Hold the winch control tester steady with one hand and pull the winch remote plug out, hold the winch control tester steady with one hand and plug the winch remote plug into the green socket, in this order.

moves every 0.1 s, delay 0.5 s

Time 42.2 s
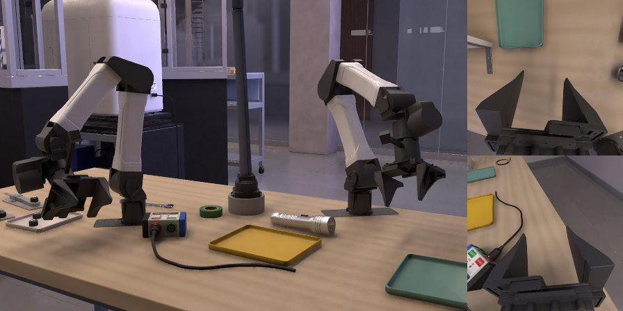C510 R430571510556546431429483431075 L593574521500586450429535561075

hold
R501500501500497502500 L493500502500506499500
R504500503500493504493 L481500506500515496500
R507499506499487508500 L468497509498528492500
R509499509499481512496 L456492511496540488500
R513498512497476514500 L448490514494548485500
R515499515497473515496 L444491516493552483500
R517500518497471515500 L444492515492553482500
R518500520496470515495 L446493512491553480500
R518499520496469515500 L448493510489553480500
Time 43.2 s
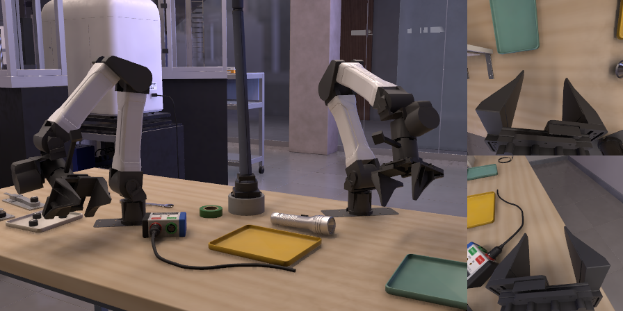C510 R430570511558547434433481428064 L589573521497586449438538568075

R517499520495469514496 L449492509488552480500
R516499520495468513500 L451493509486552480500
R515500520495468512496 L451493508484551481500
R514501520494468511500 L450492506482551482500
R514502520494467511496 L450492505481551483500
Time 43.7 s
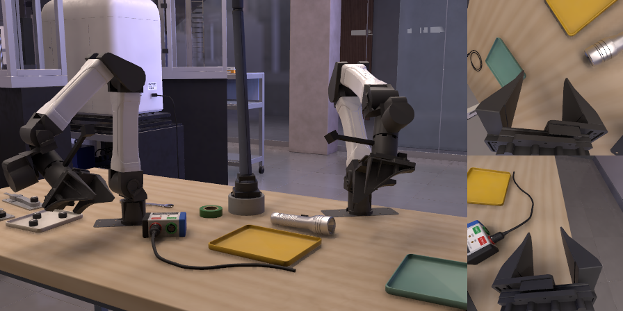C510 R435569514567555449461468414055 L568572527482584449495551586075

R513503520493467510500 L449491503480551484500
R512504519493467510495 L449490503479551485500
R510505518493466509500 L447490504477551486500
R509506518493466508497 L447490505476551487500
R509507517493466507500 L446491506476551489500
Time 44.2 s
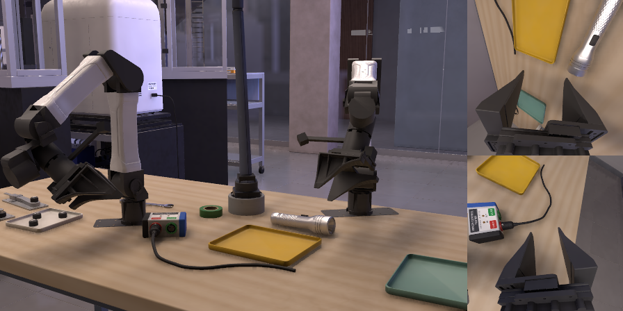C510 R441568519573562470498458409043 L548571534466583455555556562075

R509508517492466507500 L445492508476551491500
R509509517492466506500 L444493507476551492500
R508510516492466505500 L444494508475551494500
R507511514492465504500 L444496507475552495500
R506511513492465504500 L443498508474552496500
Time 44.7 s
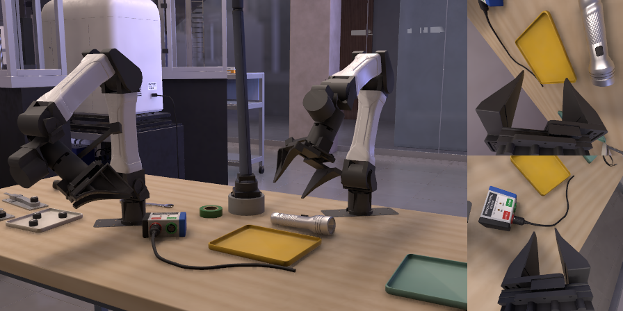C510 R446569524573568492536452420035 L528570539453581464585552506075

R505511512492464503500 L442502508474553497500
R505510512492464502500 L442506509473553499500
R504510511493465501500 L445510508474552500500
R504510510493467501500 L449514507475549501500
R502509509494471500500 L456514505477544502500
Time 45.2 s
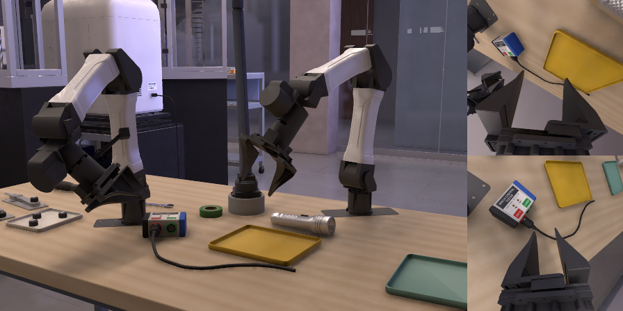C510 R451572529568572514566449445035 L509569545443579476575538445075

R501508507495475500500 L462512502480538504500
R500506505496480500500 L470507500484529504500
R499505503497484500500 L476502499488521505500
hold
R498502500499492501500
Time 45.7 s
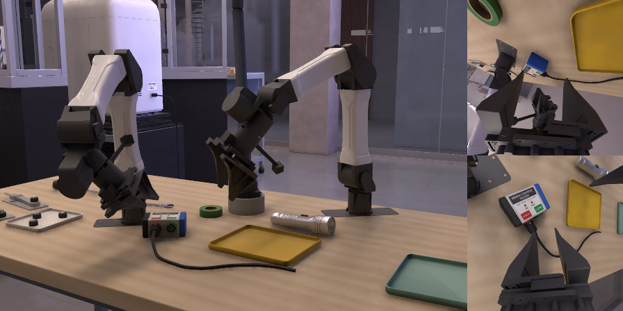C510 R455575533557575533582446480035 L491574550437577492531516406075

hold
R499501499 L490497500498505503500
L490497500
hold
hold
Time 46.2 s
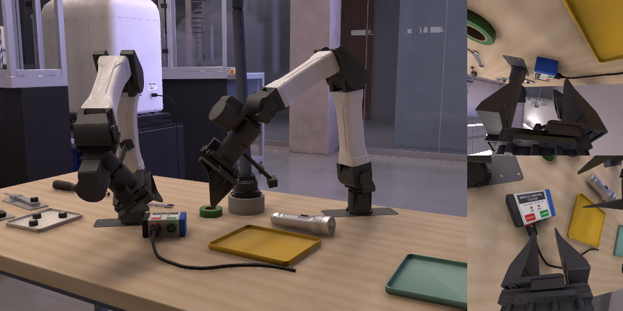C510 R456577535550576541584445499035 L485578551434575499504502400075

R494505496499497501500 L487500499499501502500
R487512491497498502500 L481504497499498502500
R486524493497497503500 L470508495499497502500
R490537498496496504500 L459511494499496503500
R496544503496496505500 L456511493498496504500
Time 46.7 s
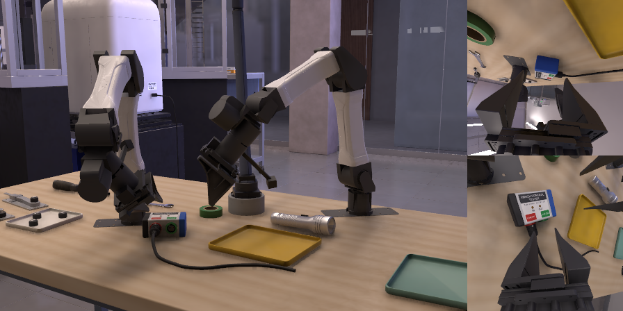C510 R456578535549577541584446500035 L484578550433575499501500400075

R501543508497496505500 L460509493
R502534504496496504500 L469505494498496504500
R503524498 L478502494
R502516496
L488498495
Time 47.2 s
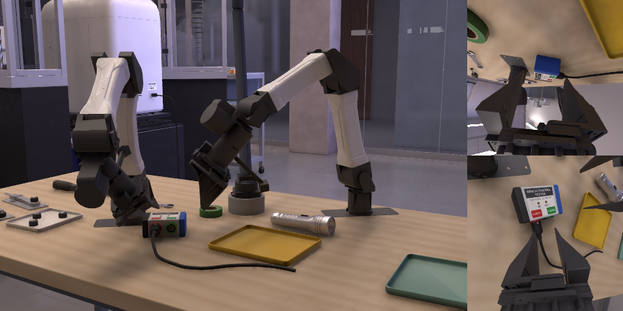C510 R453582534547578541585447503035 L478581550434575499502500400075

R500508500500500502500
hold
hold
hold
R502505503502500501500 L491503495
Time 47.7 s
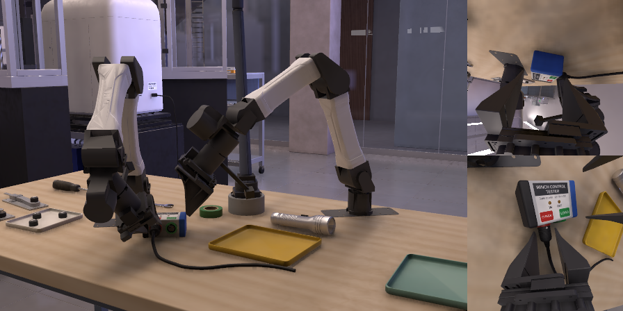C510 R454591536544581540586450508035 L471583549432573496505500400075

R504506503502501500497 L491507494500498501500
R505508503 L492517496501498500500
R506509503502501499500 L494526499501498498500
R507510503 L494528501
R507510502 L493529501
R507509502 L493526502501498499500
R507508502 L494522502
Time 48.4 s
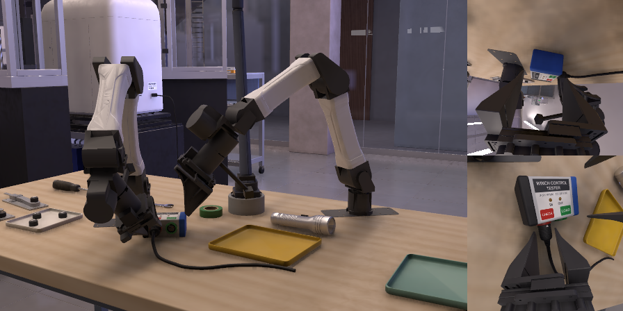C510 R454592535543581539586450508033 L470583549432573496505499400075

L495517502
hold
hold
L499510502500499499478
hold
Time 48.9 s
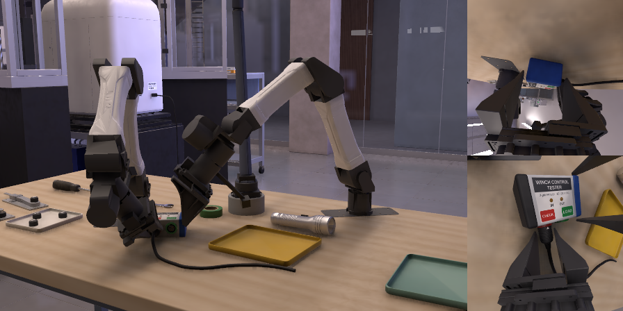C510 R455594536543581539586450507032 L468589548433574496506500400075

hold
hold
R503503503502501499481
hold
hold
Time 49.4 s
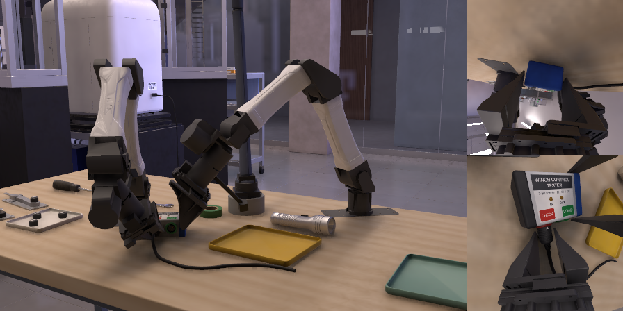C510 R456595536544581539586450508032 L467591548432573496507501400065

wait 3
R511500482500514497500 L540549538513505479500
R517498462496524495500 L575580570523510462500
R516499445486521495500 L583586580527513458500
R515502429472511494500 L585586585528514458500
R512504414459501493500 L584585588530515458500
R509506398448493493500 L584584591531517458500
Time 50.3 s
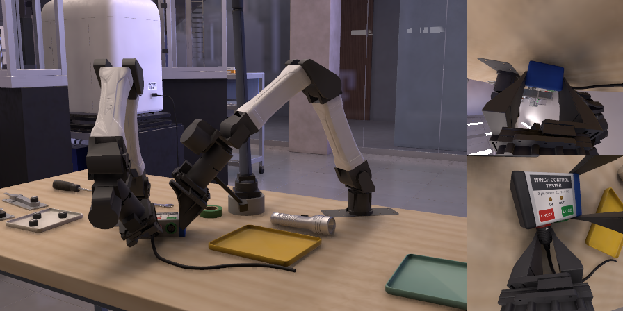C510 R456595536544581539586450507023 L467591548432573496507501400065

R505507380436482495500 L582582591
R503508369428475496500
R505509383442488494500
R509509404461507492500
R515504422477523491500
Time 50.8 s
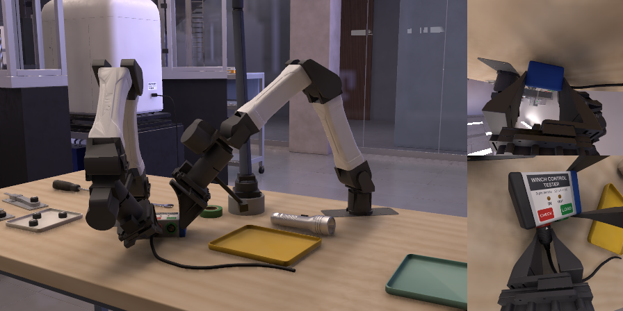C510 R455596534544582537588452502023 L468592550433574498506502400065

R519500432486530491500
R515505420474518492500
R510509402454498493500
R505511383439482495500
R502512371430474496500
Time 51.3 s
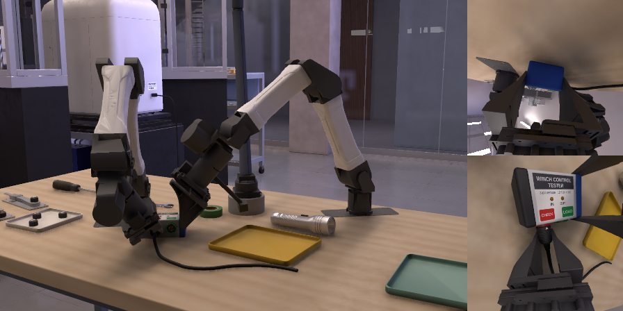C510 R456596533542583536585450516023 L468592550433574497506502400065

R505511385442487494500 L582582586529517459500
R509509406460506492500 L582582582528515459500
R514505424477523492500 L581582580
R518501436487531492500 L581583579
R514506426476518493500 L581583579527515459500
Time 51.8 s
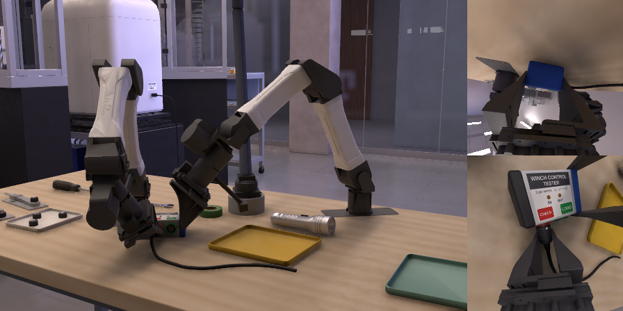C510 R456596533544582537587451506023 L468592550433574497506502400065

R509512410458498494500 L582584579
R504514392442481495500
R501515380433473496500
R504514396446486495500 L582584578527515459500
R507513426467505494500 L581584577
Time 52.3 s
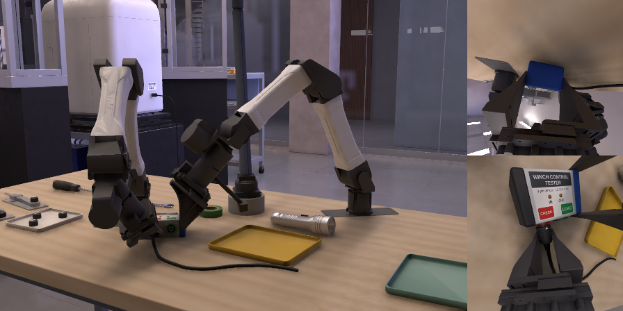C510 R456596533544582536587451506023 L468592550433574496507502400065

R510502482502521495500 L582584569525511458500
R510498522524526495500 L583584561524507458500
R505502527521514498500 L583584554522504458500
R498506525512498502500 L579581546520502460500
R495506534511490504500 L558562530514500471500
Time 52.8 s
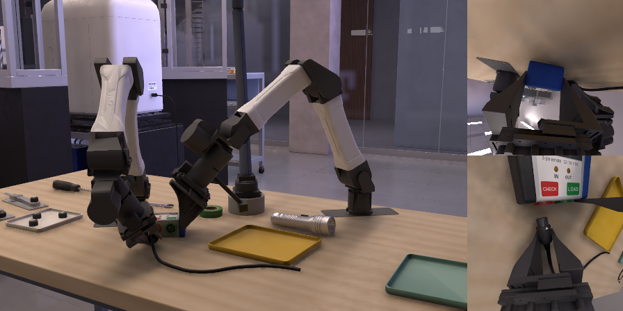C510 R456597521544587522584452525023 L467592551433574498505502400065

R492503544515489505500 L536543514509499481500
R492503546517490506500 L531538512508498484500
R492503546 L531538512
hold
hold
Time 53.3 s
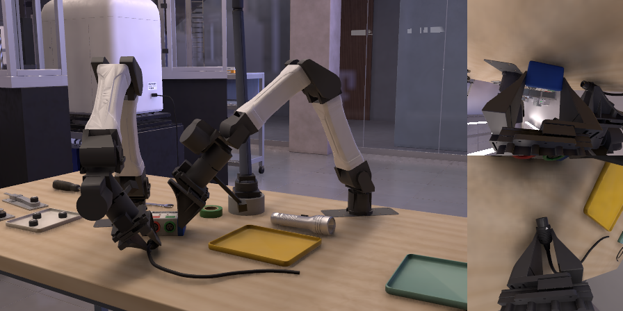C510 R458597517550585516585448511023 L467592552433574500502502400065

hold
hold
R503502511506499501500 L531540513507499483500
R509501512508501500500 L531540510506499484500
R515500515510502501500 L531540510505499484500
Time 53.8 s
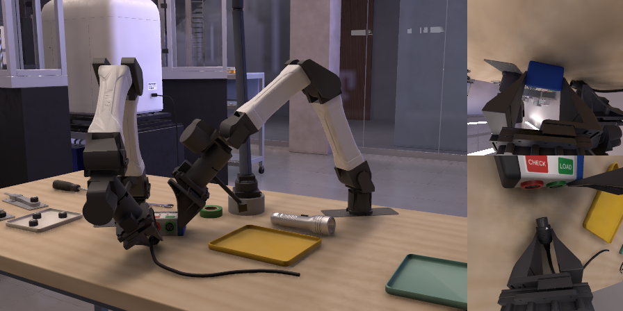C510 R457597526547584527585448512023 L467591551432573499503501400065

R519499518511503501500
R521496518 L530540510
R520494518508504501500
R516493516506504501500
R511493514505504501500
R507493511
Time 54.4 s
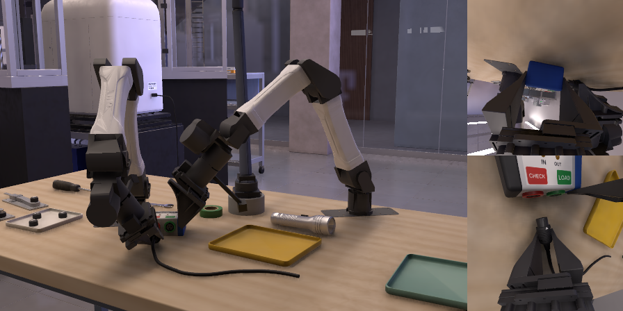C510 R458596528546583531585449511023 L467591551432573499503501400065

R505494509503503500500
hold
hold
hold
hold
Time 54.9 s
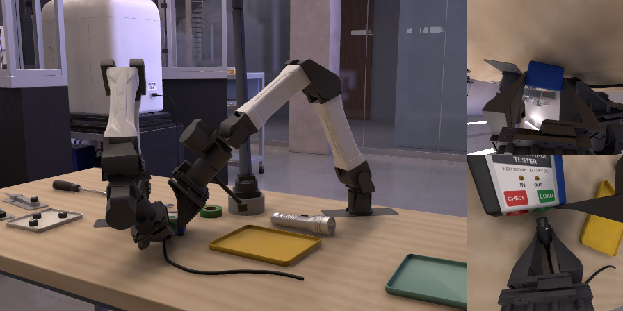C510 R464596533544582537587451505023 L467591551432573499503501400065

hold
R503496507
R502495508
R501495508501500499500
R502496507
R502496507500500498500
R502497509 L531539509
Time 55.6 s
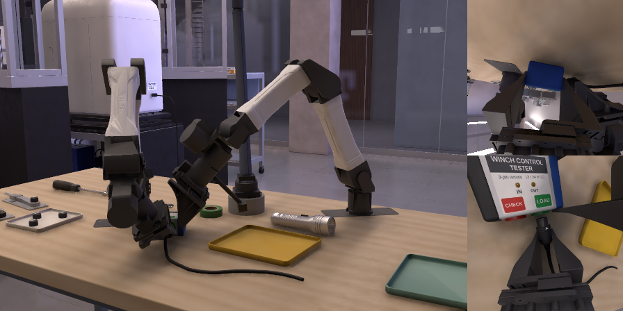C510 R464595534544582537587451503023 L467591551432573499503501400065

R502495514503500499500 L530538503504497484500
R501493518505500500500 L530537496502495485500
R501492521507500500500 L530537495
R501492522508500500500
hold
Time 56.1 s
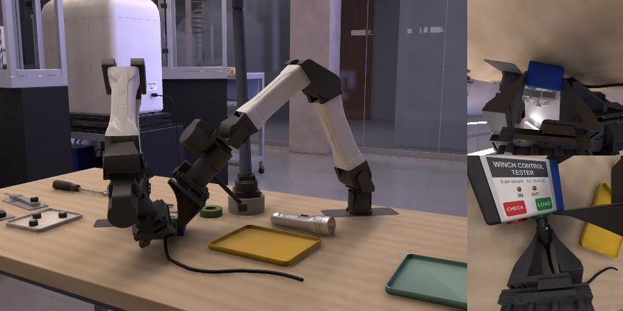C510 R464595535544581537587451502023 L467591551432573499503501400065

hold
R496481546521499502500 L556558481499488474500
R494468568535499505500 L579574463495481465500
R497450587554509510500 L587573438488473464500
R499435602571517515500 L590568416482467465500
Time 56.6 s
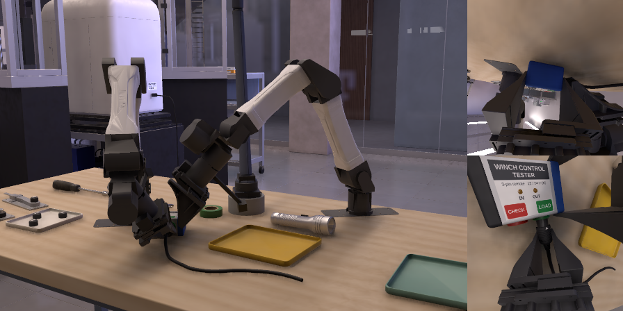C510 R464595535545582536587451504023 L467591550432573498503500400065

R491437599564508514500 L590566412481466465500
R483445594551493510500 L589566417482467465500
R481465570530482505500 L584571441488474465500
R482482548513478502500 L581576464494480464500
R486475555521486503500
R490462570537500507500 L582574455492478464500
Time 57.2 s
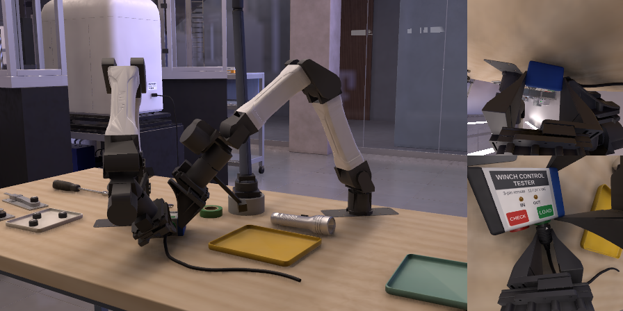C510 R464595538545580538588452498023 L468592549433574497505500400065

R496446584557515514500 L585570435487473465500
R498433595571522518500 L588565418482467465500
R490435599565511516500 L589564414481466465500
R481444595552494511500 L587565420482468465500
R480467567529483505500 L582571447490476464500
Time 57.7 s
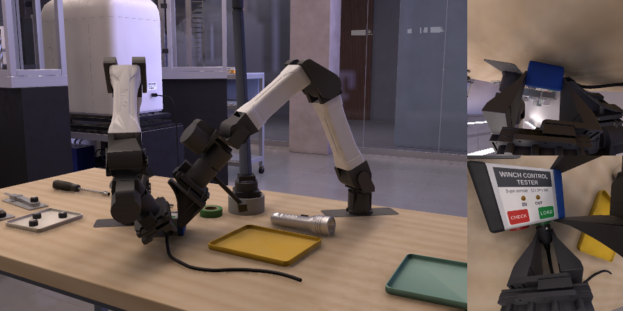C510 R464595538544581538586450507023 L467592549433574497504500400065

R482486541511480502500 L577577473497483464500
R485482549519487503500 L577577473497484463500
R488470566536498507500 L578575463495481464500
R492452586556509513500 L582570438488474464500
R493435600570514517500 L586565416482468465500
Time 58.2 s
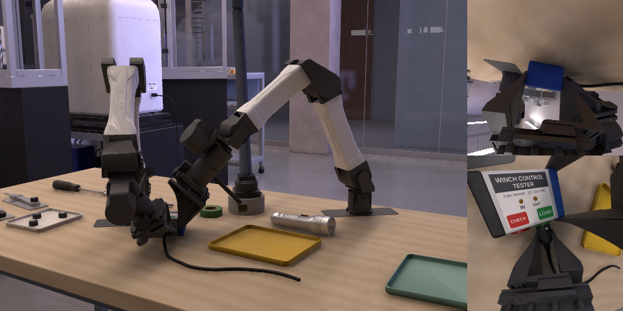C510 R464595539546580538587451497023 L468592549433574496505500400065

R487436599564506516500 L587564411481466465500
R481443593551493512500 L586564415482467465500
R481457576536486508500 L583568432486472465500
R484473554522484505500 L579573456493479464500
R491485523508491502500 L577579492503489463500
